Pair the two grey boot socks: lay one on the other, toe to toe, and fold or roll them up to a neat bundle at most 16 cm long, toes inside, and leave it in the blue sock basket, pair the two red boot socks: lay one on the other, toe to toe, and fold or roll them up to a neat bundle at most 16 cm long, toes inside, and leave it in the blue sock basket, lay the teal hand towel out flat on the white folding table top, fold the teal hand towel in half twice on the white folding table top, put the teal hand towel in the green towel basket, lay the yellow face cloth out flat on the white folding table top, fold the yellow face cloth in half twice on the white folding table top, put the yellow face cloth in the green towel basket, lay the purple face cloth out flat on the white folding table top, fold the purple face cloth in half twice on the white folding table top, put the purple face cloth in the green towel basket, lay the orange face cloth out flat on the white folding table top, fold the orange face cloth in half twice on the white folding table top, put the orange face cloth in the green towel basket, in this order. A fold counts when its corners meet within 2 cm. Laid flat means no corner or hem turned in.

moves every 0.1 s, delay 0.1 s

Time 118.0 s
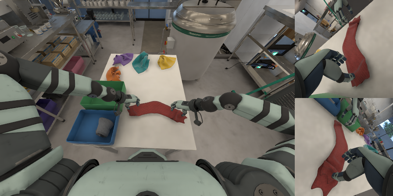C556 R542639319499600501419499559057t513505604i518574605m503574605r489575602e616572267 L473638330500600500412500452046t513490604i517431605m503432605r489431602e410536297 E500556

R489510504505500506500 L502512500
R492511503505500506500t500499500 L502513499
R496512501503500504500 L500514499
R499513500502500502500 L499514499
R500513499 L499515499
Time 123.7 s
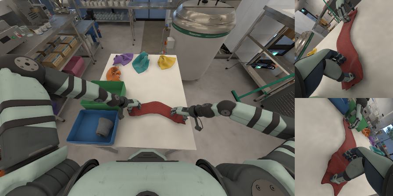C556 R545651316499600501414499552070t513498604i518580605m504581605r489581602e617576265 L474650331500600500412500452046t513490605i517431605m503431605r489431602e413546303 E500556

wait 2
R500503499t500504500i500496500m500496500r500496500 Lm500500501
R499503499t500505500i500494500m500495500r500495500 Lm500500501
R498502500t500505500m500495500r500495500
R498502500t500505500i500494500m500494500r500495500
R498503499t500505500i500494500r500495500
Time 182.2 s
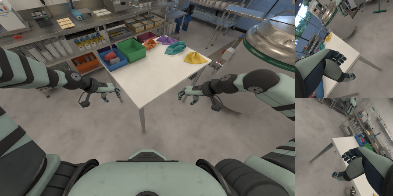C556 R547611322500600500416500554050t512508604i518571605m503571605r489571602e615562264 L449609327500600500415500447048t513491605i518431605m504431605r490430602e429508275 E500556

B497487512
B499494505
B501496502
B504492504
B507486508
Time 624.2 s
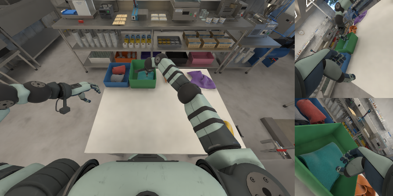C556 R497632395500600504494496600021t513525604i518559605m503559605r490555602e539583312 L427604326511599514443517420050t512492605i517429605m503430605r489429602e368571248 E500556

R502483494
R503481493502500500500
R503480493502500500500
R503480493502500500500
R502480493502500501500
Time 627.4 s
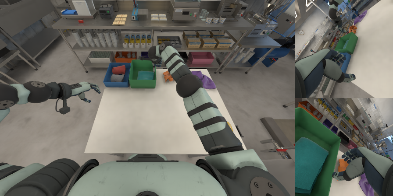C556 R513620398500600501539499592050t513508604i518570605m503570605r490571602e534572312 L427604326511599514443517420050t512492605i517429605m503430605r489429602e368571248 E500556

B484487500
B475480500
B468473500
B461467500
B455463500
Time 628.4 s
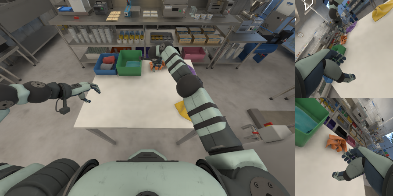C556 R513620398500600501539499592050t513508604i518570605m503570605r490571602e532572315 L427604326511599514443517420050t512492605i517429605m503430605r489429602e366571251 E500556

B451459500
B457464500
B462469500
B469475500
B476481500
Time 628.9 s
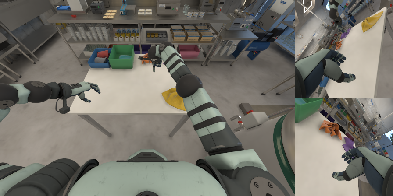C556 R512620399500600501538499592050t513508604i518570605m503570605r490571602e532572315 L426604327510599514443517420050t512492605i517429605m503430605r489429602e366571250 E500556

B485487500
hold
hold
hold
hold
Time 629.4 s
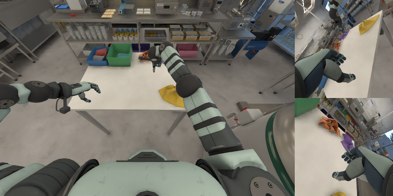C556 R512621398500600501538500592050t513508604i518570605m503570605r490571602e534572312 L426604326511599513443517420050t512492605i517429605m503430605r489429602e368571248 E500556

R502497497500500500500
hold
hold
hold
hold
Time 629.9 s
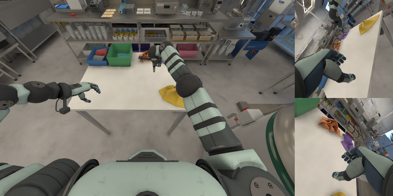C556 R512620398500600500538500592050t513508604i518570605m503570605r490571602e534571312 L427604326511598514443517420050t512492605i517429605m503430605r489429602e368571248 E500556

hold
hold
R505499494500499500500t500498500i500502500m500503500r500503500 L505500501t500503500i500497500m500497500r500497500
R509499490t500495500i500505500m500506500r500506500 L511502504499501501500t500505500i500495500m500495500r500495500
R517501482499497501500r500505500 L520506509499503502500i500496500
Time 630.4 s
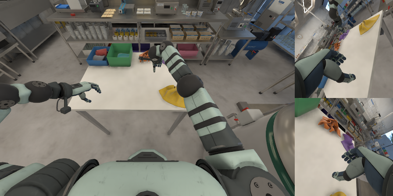C556 R513620397500600500538500593052t513507604i518571605m503572605r490572602e535572313 L428604327511599513443517420052t512493605i517428605m503428605r489427602e369571248 E500556

R522501477498496501500 L526508512498504502500
R521501480 L523506510
R513500486499498500500 L515504506499502501500
R508499489499498500500 L510502503
R507498490e510497501 L509502502500501501500
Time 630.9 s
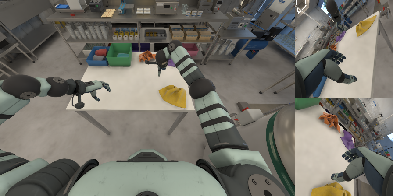C556 R521621389500600499533501594060t513504604i518575605m503576605r490576602e549578313 L437608331508599510438513423059t512496605i517425605m503425605r489424602e370566259 E500556

R504496493501498501500e511487500 L510503503
R507498493500498501500e514473499 L511503504499502501500
R512502490498499500500e515475497 L511503504
R514502489498499500500e515486499 L510502503
R515502485499498500500e522495496 L517504506499502501500
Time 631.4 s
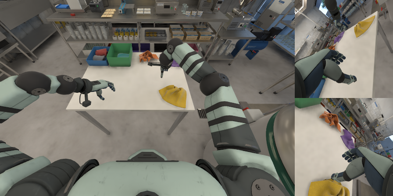C556 R525621385499600498531502595060t513503604i518575605m503576605r490576602e557570313 L442609334507599509436511424059t512497605i517425605m503425605r489424602e373563265 E500556

R521501477499496500500e533497494 L530509512498504502500
R528503470498494501500e543497490 L540514517497506503500
R530504469498494501500e543492486 L543514518497506503500
R527504469498494501500e539490484 L542514517497506503500
R522504469497494500500e533489483 L540514515498505503500
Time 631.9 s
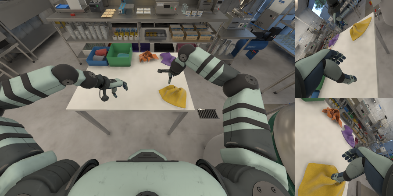C556 R537622372499600496523504597060t513503604i518575605m503576605r490576602e575567308 L459616341504600503430505429059t512497605i517425605m503425605r489424602e382559282 E500556

R519504470497494500500e529489483 L540515515498505503500
R518505472497494500500e527489482 L541516515498505503500
R517506473497494501500e524488482 L542515515497505503500
R516508474497494501500e521489482 L541515514497505504500
R515510474496494500500e519492483 L541517513497504504500
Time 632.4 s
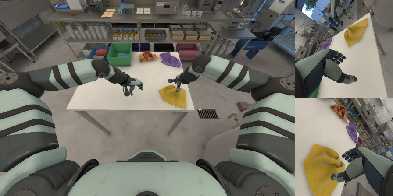C556 R546625357499600492512509599060t513503604i518575605m503576605r490576602e591561298 L480624350498600498423497436059t512497605i517425605m503425605r489424602e402558301 E500556

R514512475496495500500e517498485 L541517513498504504500
R513514476496495500500e516503486 L541517513498504504500
R512516477496494500500 L541517512498504504500
R511517478497494500500 L541517511497504504500
R510519478497494500500 L541517511497505504500
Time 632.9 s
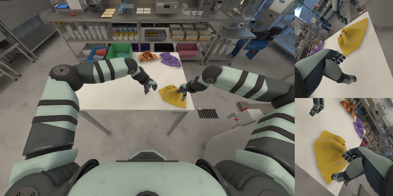C556 R553633344500599485501515599060t513503604i518575605m503576605r490576602e601560289 L502633357489599493419487443059t512497605i517425605m503425605r489424602e429560312 E500556

R508519480497495500500 L538516509498504503500
R507518483497495500500 L534516508498503503500
R504513487497496500500 L526512507499503503500
R502509492 L517508504
R500505495499499500500 L509503502500501500500
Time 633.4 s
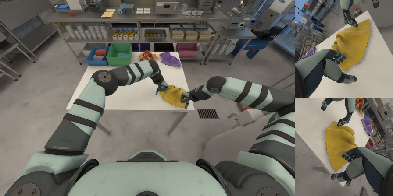C556 R557642336501598479493521598060t513503604i518575605m503576605r490576602e606565283 L519641362482598489417479449059t512497605i517425605m503425605r489424602e457566312 E500556

hold
hold
hold
hold
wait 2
R498498500 L497499498
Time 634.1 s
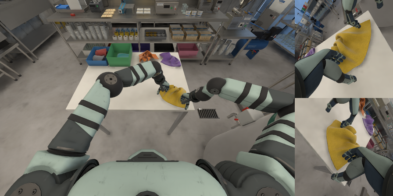C556 R557643335501598479493521597060t513503604i518575605m503576605r490576602e607566283 L521642362482598489416479449059t512497605i517425605m503425605r489424602e461568311 E500556

R497498501
hold
hold
hold
R499501499 L498501498
R498503498 L497504498
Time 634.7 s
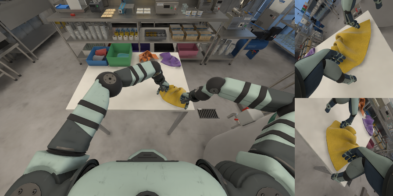C556 R556643336501598479493521597060t513503604i518575605m503576605r490576602e606566283 L521642362482598489416479449059t512497605i517425605m503425605r489424602e461567311 E500556

R497506498 L495507498
R496509498 L495509499
R495510498 L495509499
R496509498501500499500 L495509498
R497507498 L496507498
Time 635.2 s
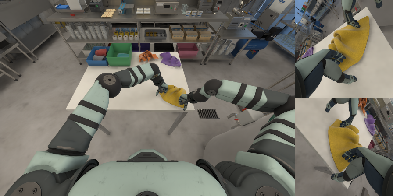C556 R555646335501598479493521597060t513503604i518575605m503576605r490576602e606567285 L519646362482598489416479449059t512497605i517425605m503425605r489424602e459569312 E500556

R497504498 L497505498
R498502499 L498502499
L498500499
hold
hold
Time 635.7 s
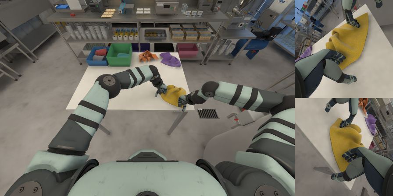C556 R554649335502598480493520598060t513503604i518575605m503576605r490576602e605568286 L518649362482598489416479449059t512497605i517425605m503425605r489424602e459571312 E500556

Rm500500501 Lm501499500
hold
R499500499 L499500499
R499501499i500501500
L499501498
hold
Lm499499500
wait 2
L497500498500499501500
R498501499m501501500 L495500498500498501500
R495500499499499500500 L491500496500497500500
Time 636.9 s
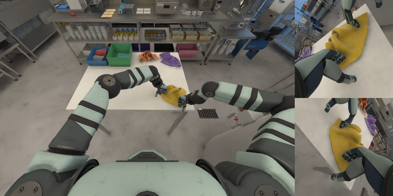C556 R554649336502598480493520598060t512503604i518575605m503575606r490576602e605568286 L518649362482598490417479449060t512497605i517424605m503424605r489424602e458571313 E500556

R492501500499498500500 L486500494500495500500i501500500
R489501500499498500500 L481500492499493500500m500501500
R487500500499497500500m500501500 L478500490499491500500
R486500499499497500500 L477500489500490500500
R486501499500497500500 L478500488500491501500
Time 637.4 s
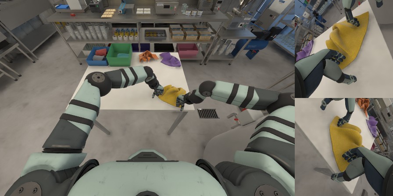C556 R551649336502598480490520597060t512503604i517576605m504575605r490576602e603568288 L511649359484598487422479441060t512497605i518424605m503424605r489424602e449569314 E500556

R486501499500497500500 L478500488499491501500
R486500498499497500500i501501501 L479500488499491500500i499500501m501501501
R486500497499497500500 L479500488500490500500
R486501497499497500500 L479501488500491500500
R486501496499497500500i501500500m500501500 L479501487499491501500
